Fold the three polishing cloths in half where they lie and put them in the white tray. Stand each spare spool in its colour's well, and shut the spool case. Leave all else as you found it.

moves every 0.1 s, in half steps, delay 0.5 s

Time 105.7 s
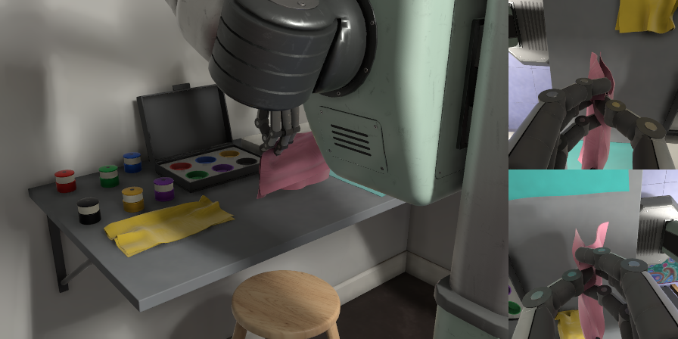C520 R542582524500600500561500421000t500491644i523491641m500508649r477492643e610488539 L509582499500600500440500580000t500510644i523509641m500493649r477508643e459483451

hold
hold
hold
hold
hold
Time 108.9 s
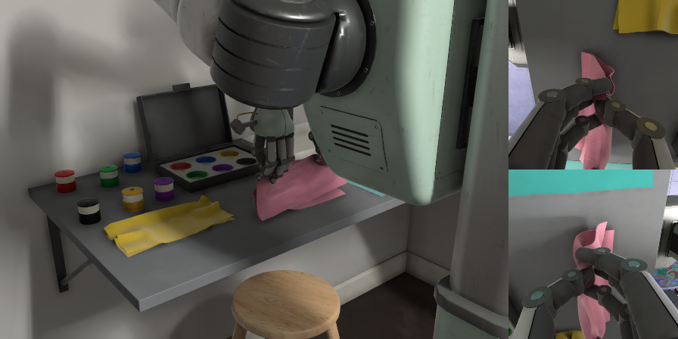C520 R539598528500600499561499421000t500491644i523491641m500508649r477492643e604496543 L506599503500600499440500580000t500510644i523509641m500493649r477508643e459493456

R477528528 L477528528
R481522524 L480522525
R485514519 L483516519
R487510515 L487512512
L494506506
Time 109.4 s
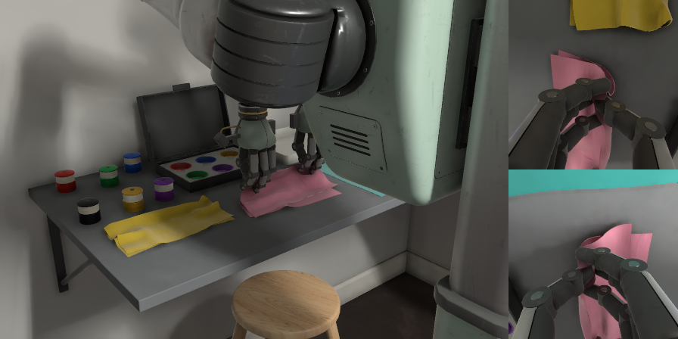C520 R531608538500600499561499421000t500491644i523491641m500508649r477492643e595501544 L498608513500600499440501580000t500510644i523509641m500493649r477508643e462500460

R499502501 L497502500
hold
hold
hold
Rt500516491i500504501m500484493r500500499 L499502499t500484490i500496501m500516492r500500499
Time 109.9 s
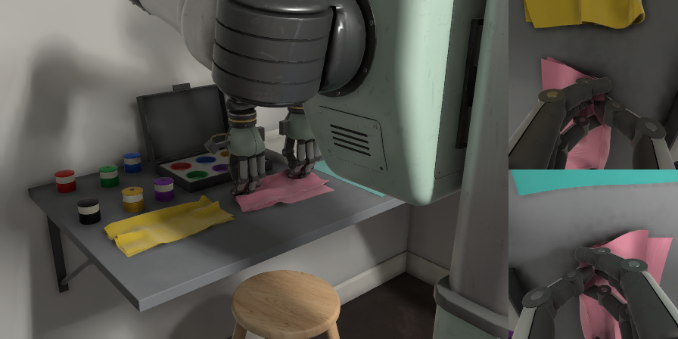C520 R525614546500600499561499421000t500491644i523491641m500508649r477492643e590505544 L492614521500600500440500580000t500510644i523509641m500493649r477508643e464505462

R499502499t500501497i500516504m500499497r500515503 L497502500t500498497i500484505m500500497r500485503
R499502501t500484500i500529505m500512498r500524503 L497502500t500514500i500471505m500485498r500476503
R499502501t500478502i500532505m500518499r500527503 L497502500t500520502i500469504m500480499r500472503
R496500501t500479502m500519499r500520501 L499500501t500521502m500481499r500479501
R496500501t500488502i500513501m500511500r500515501 L497500503t500512502i500488501m500489500r500485501
R494500503t500495501i500505500 L496500504t500505500
R494500503 L496500504t500501500m500499500
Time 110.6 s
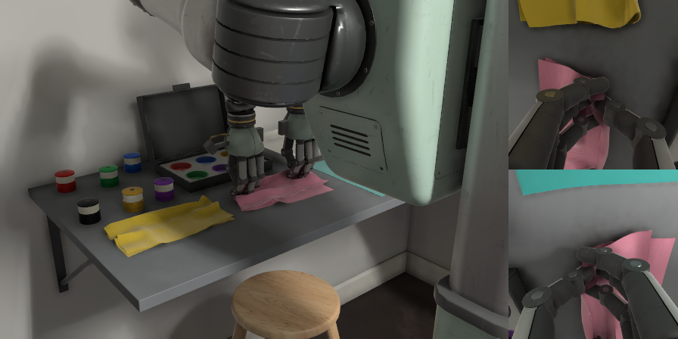C520 R525614546500600500561500420000t500492643i523495642m500509648r477496644e589505544 L492614521500600500440500580000t500510643i523504642m500492648r477504643e464505462

R493498504 L496500504
R494496506 L493498504
R496494504 L493494504
R496490504 L494492503
R496486501 L499486501
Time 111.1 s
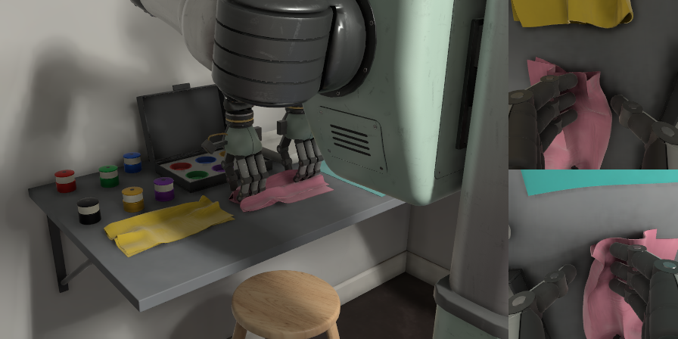C520 R524614548500600500561500420039t500471645i523527647m500527647r477526647e588505544 L491614523500600500440500580040t500530645i523474647m500472647r477474647e464505463

R499480499 L500478500
R502472496 L502472496
R506466492 L503468492
R507464487 L507464487
R510466482 L510464482
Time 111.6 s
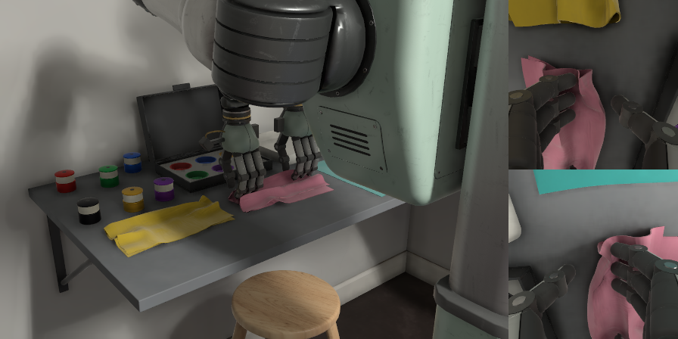C520 R523613550500600500561500420039t500470645i523528647m500527647r477528647e587504544 L489613524500600500440500580040t500530645i523473647m500472647r477472647e465505463

R515470478e516476496 L515470478
R516476476 L515476478
R510488485 L509490483
L503498492
hold
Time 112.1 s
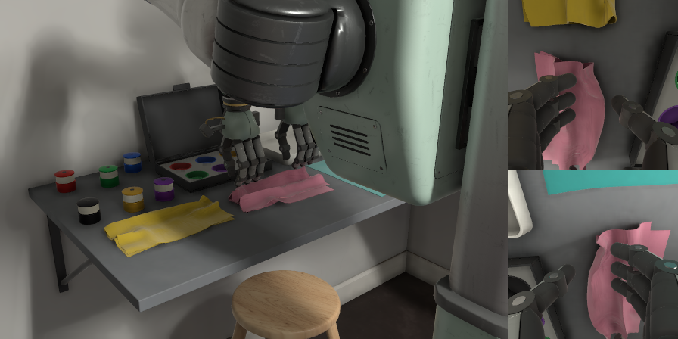C520 R523605549500600500561500420039t500470645i523528647m500527647r477528647e590500543 L490605524500600500440500580040t500530645i523473647m500472647r477472647e464499461

hold
R500504497506500503500t500499500i500501500m500501500r500501500 Lt500501500i500498500m500498500r500498500
R502508496510500507500t500496500i500504500m500505500r500504500 Lt500505500i500494500m500495500r500495500
R502512493512500510500t500492500i500508500m500508500r500508500 Lt500508500i500491500m500492500r500492500
R502516493515500510500t500490500i500510500m500510500r500510500 Lt500511500i500489500m500490500r500490500
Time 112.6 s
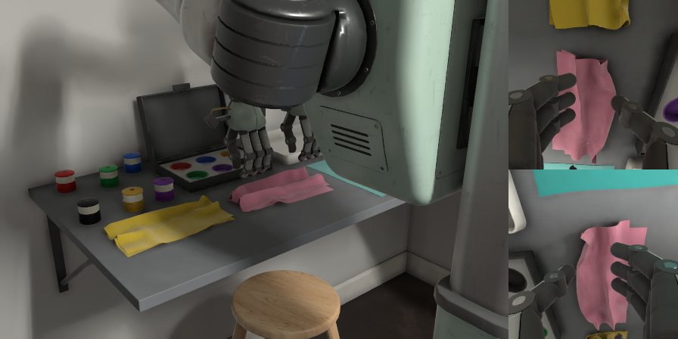C520 R526600545500600500561500420039t500470645i523528647m500527647r477528647e594497543 L493599520500600500440500580040t500530645i523473647m500472647r477472647e462496459

R503520492517500512500t500488500i500511500m500511500r500511500 Lt500512500i500489500m500489500r500489500
R502520490518500513500i500509500r500508500
R500520492518500513500m500505500
R502522493514500512500
R502522493512500510500 Lt500501500
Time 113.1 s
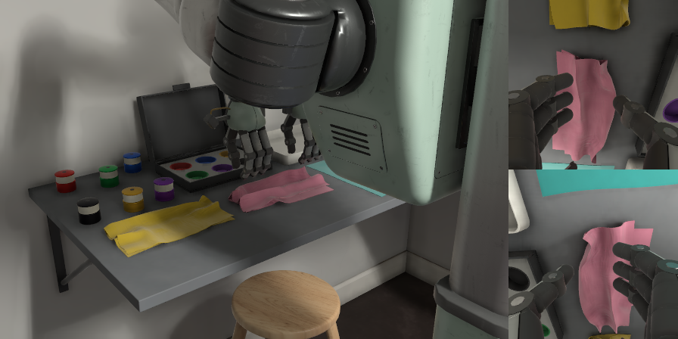C520 R526601545495600506560507421046t500468645i523531647m500531647r477531647e596498543 L493599520500600500440500580047t500533645i523468647m500468647r477468647e462496459

R500520494511500509500
R502520496508500506500
R502518496506500503500
R502514496
R502510496501500501500
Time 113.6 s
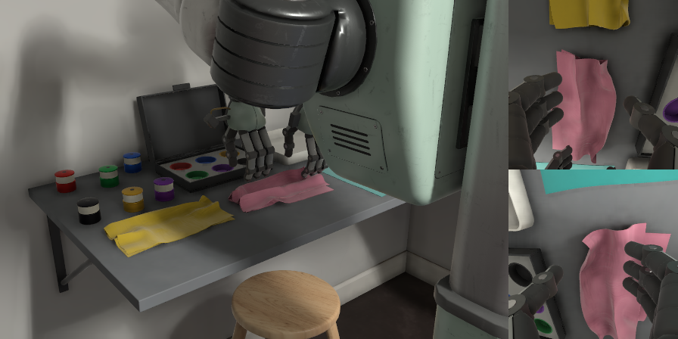C520 R526606544485597520559525423068t500457645i523542647m500542647r477542647e601502544 L493599520500600500440500580069t500544645i523458647m500458647r477458647e462496459

R503508492 L502500496
R505504487 L504502493e503496500
R506502483r500501500e494494500 L506502489e503490497
R508502482i500502500m500502500 L508502482e497496497
R508502479r500502500 L509502478e493500496
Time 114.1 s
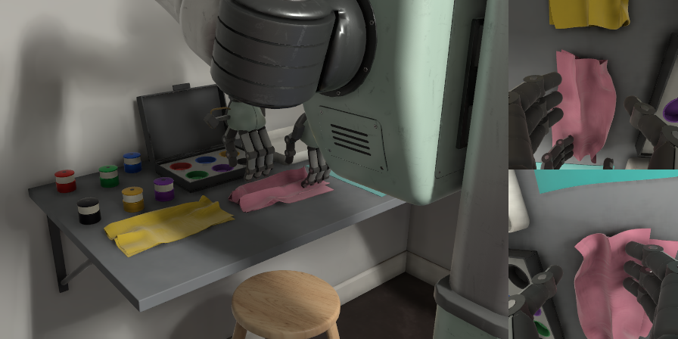C520 R527611543480594527557534425069t500456645i523543647m500542647r477542647e601505545 L493600520500600500440500580069t500544645i523457647m500457647r477458647e462496459

R508504479i500503500 L512502475
R506502483 L515502475
R507500485i500504500 L516502471
R505496487499500499500r500503500 L516504468
R503490489497500497500m500503499 L516504468
